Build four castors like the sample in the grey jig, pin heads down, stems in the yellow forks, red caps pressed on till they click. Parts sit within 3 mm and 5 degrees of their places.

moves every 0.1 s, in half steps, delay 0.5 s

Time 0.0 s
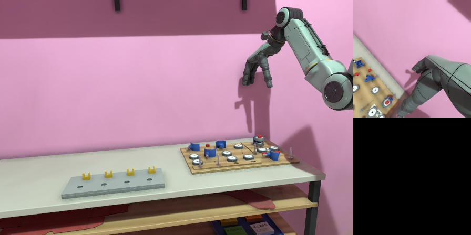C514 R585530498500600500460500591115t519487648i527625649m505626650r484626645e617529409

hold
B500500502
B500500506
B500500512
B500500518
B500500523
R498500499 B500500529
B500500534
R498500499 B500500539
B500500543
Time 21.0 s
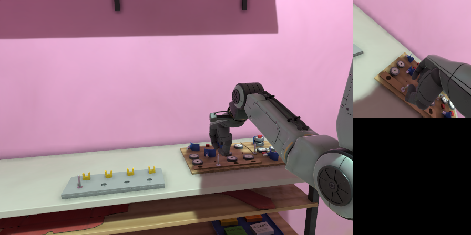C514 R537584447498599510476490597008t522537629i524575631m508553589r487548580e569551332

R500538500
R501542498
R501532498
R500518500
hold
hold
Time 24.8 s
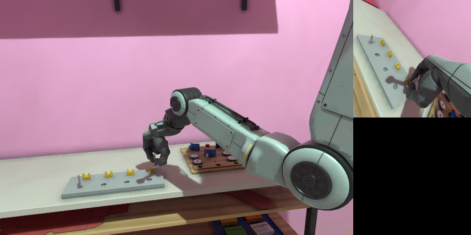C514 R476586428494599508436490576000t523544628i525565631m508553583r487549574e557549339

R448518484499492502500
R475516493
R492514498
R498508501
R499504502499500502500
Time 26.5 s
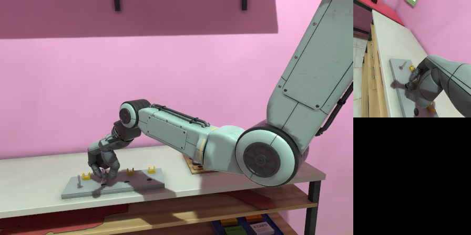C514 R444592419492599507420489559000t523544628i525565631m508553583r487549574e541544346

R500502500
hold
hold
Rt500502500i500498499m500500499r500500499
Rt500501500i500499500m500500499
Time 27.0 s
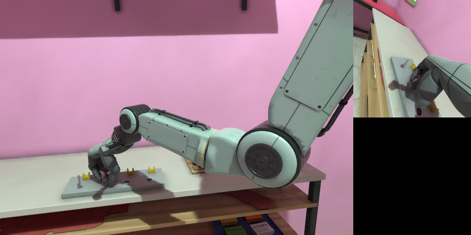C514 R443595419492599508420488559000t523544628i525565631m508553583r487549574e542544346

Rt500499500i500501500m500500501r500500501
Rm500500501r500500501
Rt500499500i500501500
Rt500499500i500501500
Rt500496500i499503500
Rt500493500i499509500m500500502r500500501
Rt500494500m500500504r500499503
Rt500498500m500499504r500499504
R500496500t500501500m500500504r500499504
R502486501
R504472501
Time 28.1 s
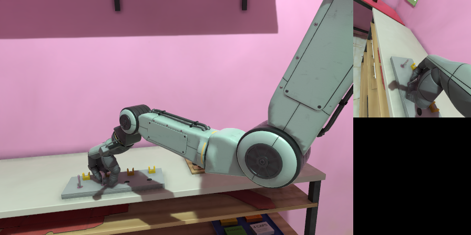C514 R443595419492599508420488559001t522540628i525568631m508553583r487549574e542544346

R517452507
R538440514500502500500
R570446527498508499500
R598460536498516499500
R611478542500522500500
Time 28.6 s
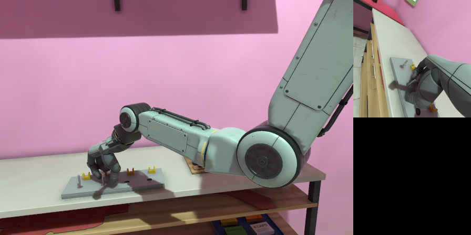C514 R444593419492599508420488559007t522537628i524575631m508552589r487548579e542545346

R614494545501524498500
R616500545499526498500
R617502543498528499500
R616502545500530500500
R616502545501530498500
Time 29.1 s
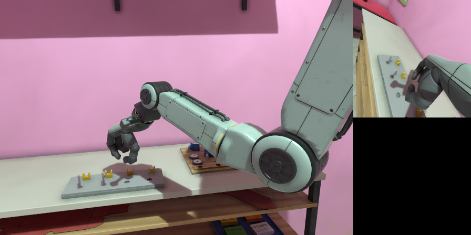C514 R464579427492599509427488567007t522537628i524575631m508553589r487548579e551547344

R617500543499532498500
R616500545499532498500
R614502545501532498500
R616502545501534498500
R616500545501532498500
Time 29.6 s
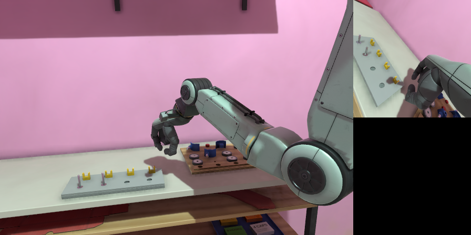C514 R496579439494599510447488584007t522537628i524575631m508553589r487548579e561550339

R616500545500532500500
R616502545500530500500
R616500545501530498500
R616500545501528498500
R616502545501526498500
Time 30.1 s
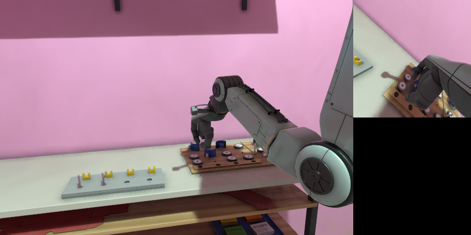C514 R525579450497599510472489595007t522537628i524575631m508553589r487548579e566550339

R609506541501522498500
R598510538501518498500
R573514528501512498500
R547516519501506498500
R523516508
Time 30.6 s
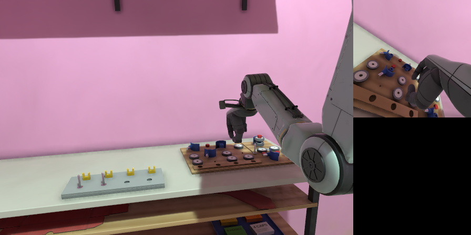C514 R560579464499599510501490599007t522537628i524575631m508553589r487548579e570549345

R510512503
R502508501
R500504500
hold
hold
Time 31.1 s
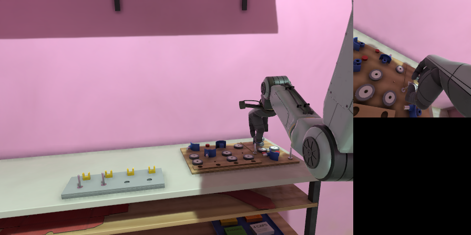C514 R578583470501600510510490599007t522537628i524575631m508553589r487548579e574548351

hold
R500514500
R498530499
R498540499
R500542500
R500532500
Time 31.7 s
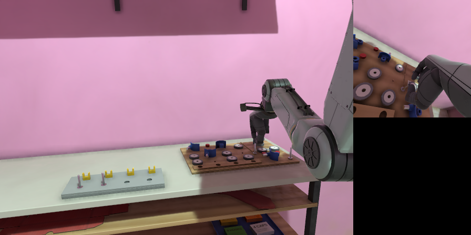C514 R578584471501599510510490599007t522537628i524575631m508553589r487548579e574548350

R500518500
R500506500
hold
hold
Rt500503500i500496499
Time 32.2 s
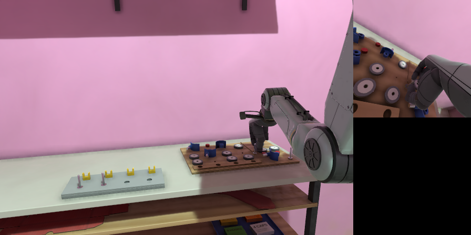C514 R578592471501599510510490599007t522537628i524575631m508553589r487548579e573548349

Rt500505500i500495499
Ri500495500
Ri500495500
Rt500502500i501495500
Rt500502500i501495500
Rt500503500i501495500
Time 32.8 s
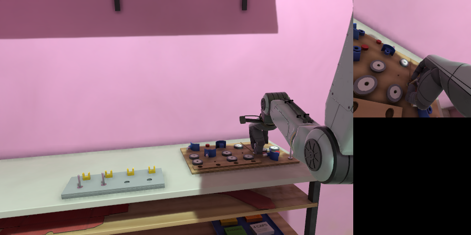C514 R578595471501599510510490599005t522539628i524573631m508553589r487548579e573548349

Rt500499500i499500500
Rt500501499i500499499m500500499r500500499
Rm500500496r500500497
R500498500t500503499i500497499r500500496
R500492500m500500496
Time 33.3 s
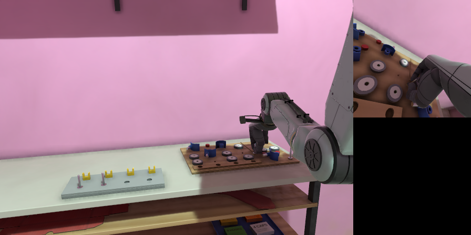C514 R578595471501599510510490599000t522543629i525566631m508553589r487548579e573548349

R498484499m500500497r500501497
R497476497
R478470490t501502499
R448468478500496500500m500500499
R418474466500490500500
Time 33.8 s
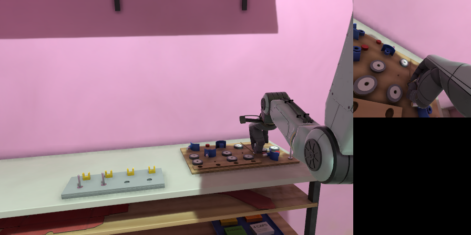C514 R578594471501599510510490599000t522543628i525565631m508553585r487548576e573548349

R398486457500482500500
R386494454500478500500
R383498451500476500500
R383500451498472501500
R383502451498470501500
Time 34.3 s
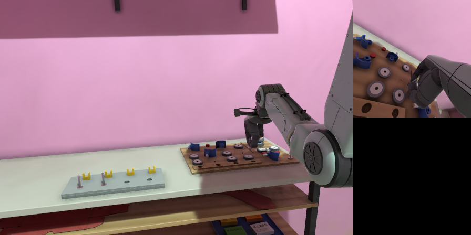C514 R567587466501599511507489599000t522543628i525565631m508553583r487549574e571549345

R382500453499470502500
R383502451499468502500
R383500451499468502500
R382500453499468502500
R380500452499468502500
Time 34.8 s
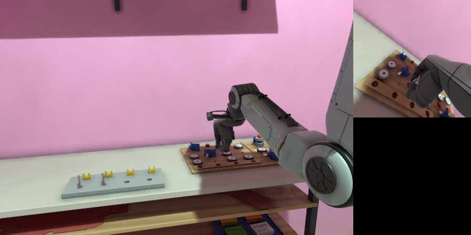C514 R535586453499599510483490598000t522543628i525565631m508553583r487549574e567551337

R380500452499470502500
R382500453498470501500
R382500453498472501500
R384502453499476504500
R390508455499478504500
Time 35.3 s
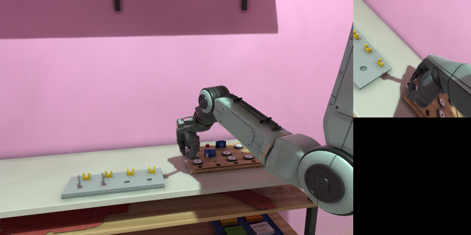C514 R502586439496599510455489589000t522543628i525565631m508553583r487549574e564551335

R410514464499484502500
R436516475499490502500
R463518484
R483516495499498502500
R496510499
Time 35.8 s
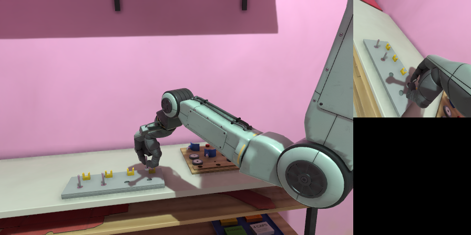C514 R471587425494599508435490575000t522543628i525565631m508553583r487549574e555549339

R500506500
hold
hold
hold
hold
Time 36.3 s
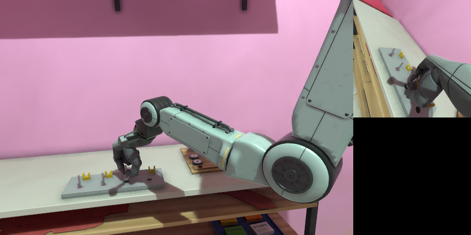C514 R461591421493599507432490572000t522543628i525565631m508553583r487549574e551548340

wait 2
R500506500502500501500
R500510500504500499500
R501512498
R501510498
R500510500
R500508500
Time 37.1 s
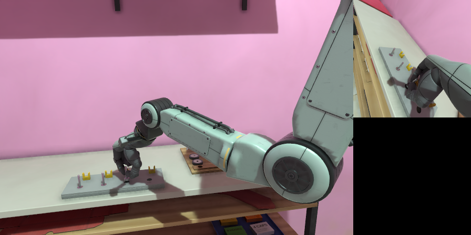C514 R461592422493599508432489572000t522543628i525565631m508553583r487549574e552548340

hold
R500500500
hold
hold
Rt500501500i500499499
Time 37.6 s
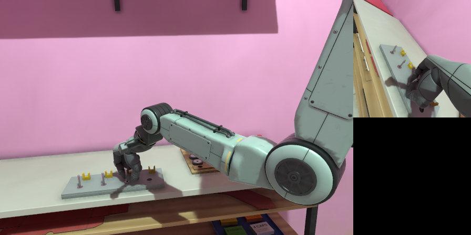C514 R461594421493599509432489572000t522543628i525565631m508553583r487549574e552548340

Rt500501500i500499500
Rt500499500i500501500
Ri500501500
Rt500498500i500502500
hold
Rt500495500i499505500
Rt500494500i499508500m500500503r500499503
Rt500496500m500499504r500499504
Rt500499500m500499504r500500504
Rt500501500m499500504r500500503
hold
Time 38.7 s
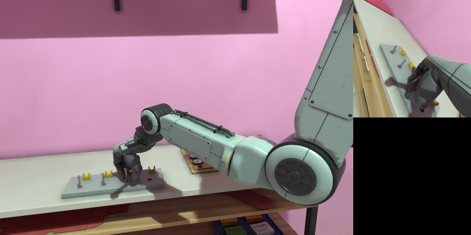C514 R461594421493599509432489572001t522541629i525568631m508553582r487549574e552548340

R500492500
R502480501m500500501
R512462503
R531442506500502500500
R560440514500506500500
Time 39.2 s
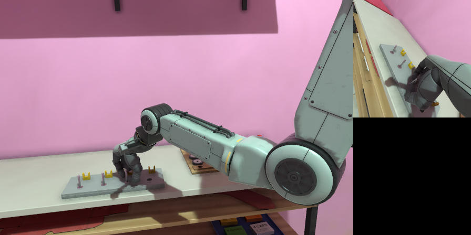C514 R461594421493599509432489572007t522537629i524575631m508552588r487548579e552548340

R594454521500512500500
R615474526498518499500
R623490528498522499500
R624498531499526498500
R625502529499528498500
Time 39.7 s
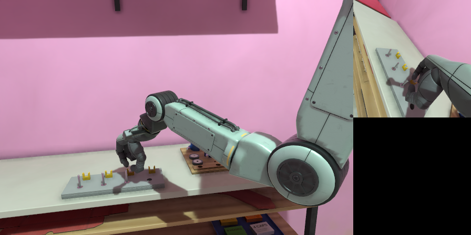C514 R468583423493599510433488574007t522538628i524575631m508552589r487548579e555549339

R625502529501528498500
R625502529501530498500
R625502529501532498500
R624502531501532498500
R625502529499532498500
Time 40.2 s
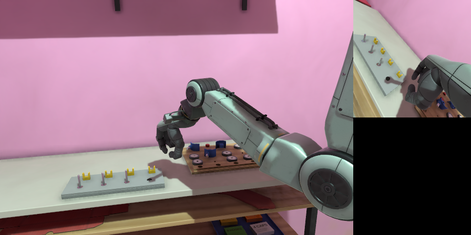C514 R501579431494599510450489586007t522538628i524575631m508552589r487548579e566551331

R625502529499532498500
R624502531501532498500
R624502531501532498500
R625500529499532498500
R627500529499530498500
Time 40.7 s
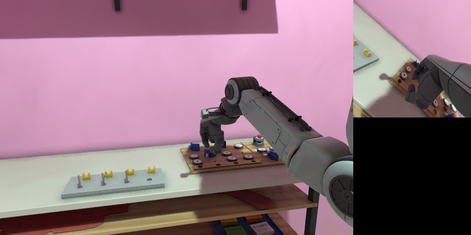C514 R535579439497599511477489597007t522538628i524575631m508552589r487548579e570552326

R626502531501528498500
R624502531501528498500
R621504528501524498500
R615508526501520498500
R596512521499516498500
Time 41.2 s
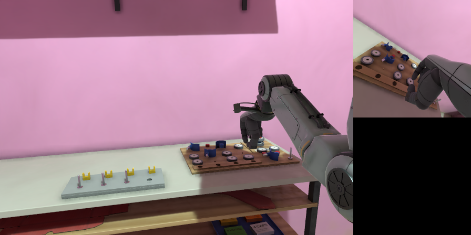C514 R566579446499599510503490599007t522538628i524575631m508552589r487548579e571552328

R568516516499510498500
R541518511501506496500
R517516505
R506512502
hold
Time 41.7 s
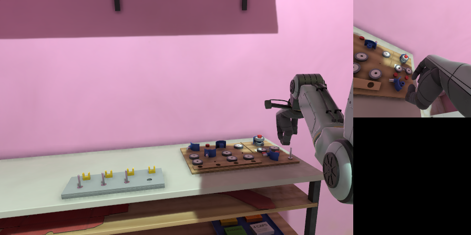C514 R600581455501600510525490596007t522538628i524575631m508552589r487548579e576550339

R500502500
hold
hold
hold
R500514500
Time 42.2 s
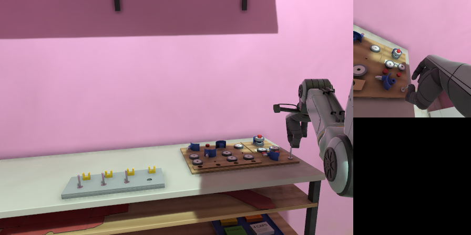C514 R606584456503599510528490596007t522538628i524575631m508552589r487548579e577550340

R500530500
R501540498
R500540500
R500530500
R500518500
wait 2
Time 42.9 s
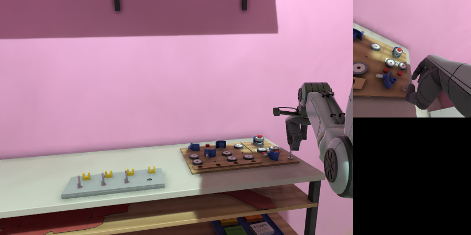C514 R606589456503599510528490596007t522538628i524575631m508552589r487548579e577550339

hold
Rt500503500i500496499
Rt500504500i500494500
Rt500504500
Rt500503500i500495500
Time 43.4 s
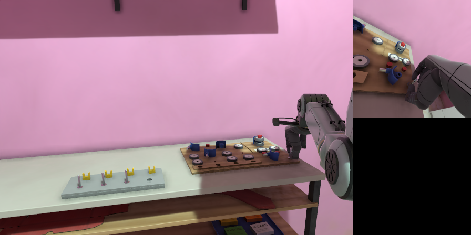C514 R606595456503599510528489596007t522538628i524575631m508552589r487548579e577551338

Rt500502500i501494499
Rt500503500i501494500
Rt500504500i501495500
Rt500500499i500500499
Rt501501499i500499498m500500498r500500498
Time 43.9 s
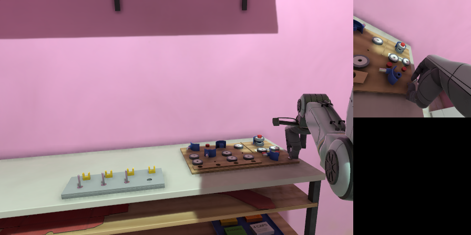C514 R606595456503599510528489596000t522541629i524570631m508552589r487548579e576551338

Rm500500497r500500497
R500498500t500503499i500497499m500500496r500500496
R500492500m500500496
R498484499r500501497
R496476499m500500498
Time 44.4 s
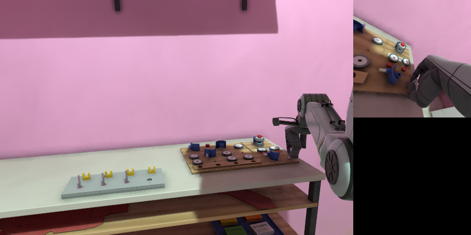C514 R606594456503599510528489596000t522543628i525565630m508552589r487548579e576551338

R483468495500498500500
R457460489500496500500
R426466481500492500500
R399478476500484500500
R385488472498476501500
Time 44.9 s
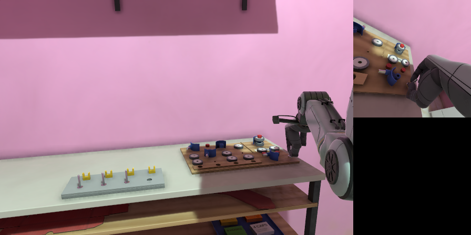C514 R606592456503599510528489595000t522543628i525565631m508552584r487549574e577550338

R381496471498472501500
R381500471499470502500
R381502471499470502500
R380502470499468502500
R380500470499466502500
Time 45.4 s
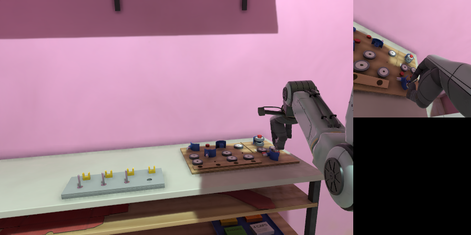C514 R587584451503599511519489598000t522543628i525565631m508552583r487549573e574551333

R380500470499464502500
R381502471499464502500
R381502471499464504500
R380500470499464504500
R380500470499466502500
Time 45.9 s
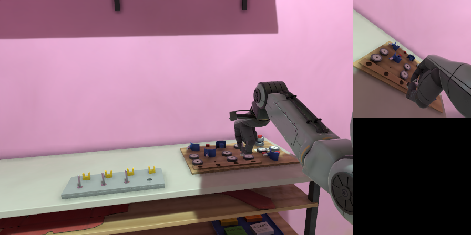C514 R554584443500599510490490599000t522543628i525565631m508552583r487549573e571552326

R379500472499468502500
R379500472499468502500
R379502472499470502500
R385506474499474502500
R395514474499478504500
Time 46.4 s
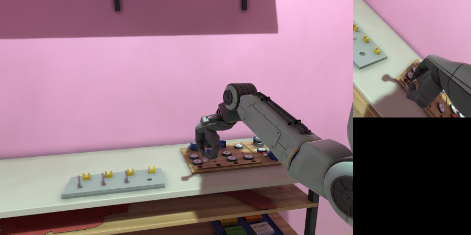C514 R521584435497599510459490590000t522543628i525565631m508552583r487549573e570552326

R416520480499484504500
R443526487499492502500
R469526494499496502500
R488518499
R498510499
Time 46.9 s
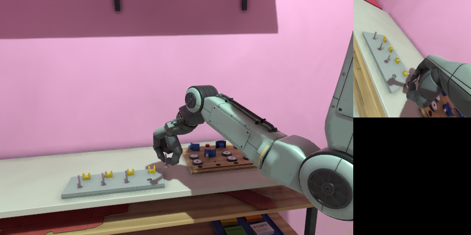C514 R486585426494600508435490575000t522543628i525565631m508552583r487549573e562551334

R500506500
hold
hold
hold
hold
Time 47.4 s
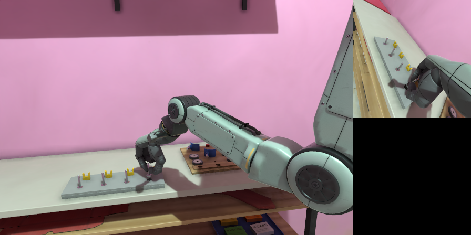C514 R478591424493600507432490572000t522543628i525565631m508552583r487549573e560550336

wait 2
R501506498501500498500
R501510498499500496500
R501512498499500496500
R500510500
R500510500
R500508500
hold
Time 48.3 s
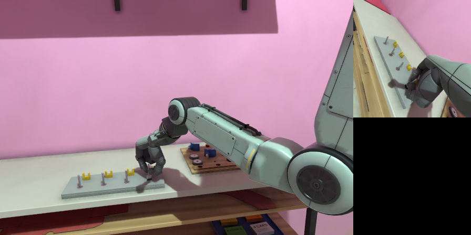C514 R478592424494600507432490572000t522543628i525565631m508552583r487549573e560550336

hold
hold
Rt501501500i500499500
Rt500499500i500499500
Ri500501500
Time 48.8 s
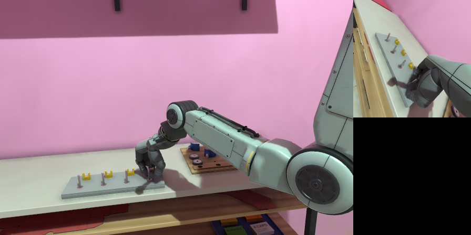C514 R478594424495600507431492572000t522543628i525565631m508552583r487549573e560550336

Rt500499500
Rt500499500i500502500
Ri500502500
Rt500495500i499505500
Rt500492500i498510499m500500503r500499503
Rt500489502i498512500r500499505
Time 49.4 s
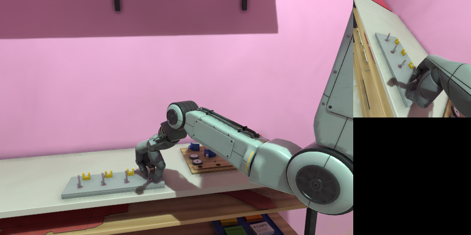C514 R478594424495600507431492572000t522542629i525565631m508552583r487549573e560550336

Rt500489502i498512500
Rt500489501i498511500m500500503r500500503
Rt500491501i499510500m500500503
Rt500495499m500500503r500500501
Rt500499499
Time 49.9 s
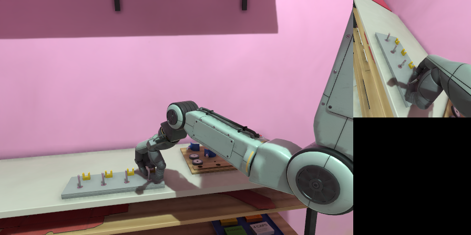C514 R478594424495600507431492572007t522536629i524573630m508552585r487549575e560550336

R502492501t500501498
R503480503
R517470513500502500500
R540462529500504500500
R564466548500508500500
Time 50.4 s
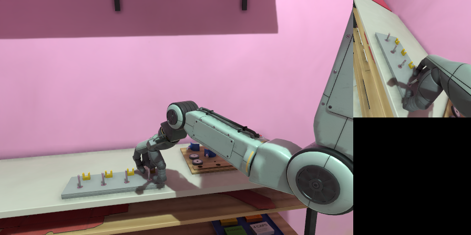C514 R478594424495600507431492572029t522523630i522589631m508552589r487548579e560550336

R587478564498512499500
R599490573499516498500
R600496574499520498500
R600500574497524497500
R600500576497524497500
